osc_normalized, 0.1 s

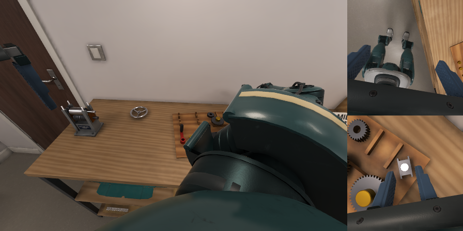R 139 -798 57, 50 -3 -86, -5 -100 0, 34. L 351 -32 445, 0 0 -100, 0 -100 0, 110. Base. Head -54 41. Camera 78 -68 571, 44 -61 -66, -81 -58 0

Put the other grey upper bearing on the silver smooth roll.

[-0.003, -0.005, -0.036, 0.000, 0.000, 0.000, 0.39, 0.000, 0.000, 0.000, 0.000, 0.000, 0.000, -1.00, 0.000, 0.000, 0.000, 0.000, 0.000]
